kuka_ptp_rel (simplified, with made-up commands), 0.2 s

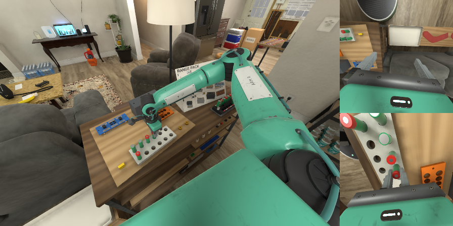R joints 100 35 -116 115 -91 68 -20, 497 -132 65, -1 0 -100, 99 15 -1, 20. L joints 151 69 -123 123 120 -100 50, 405 350 366, 0 0 -100, 0 100 0, 110. Torso joints 625. Base. Head -28 45. Camera 127 -36 598, 63 -33 -71, -46 -89 0

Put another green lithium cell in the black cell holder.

R: PTP_REL {A1 0.47, A2 0.17, A3 0.35, A4 0.18, A5 0.56, A6 0.44, A7 -0.15}
R: GRIP(9.7)
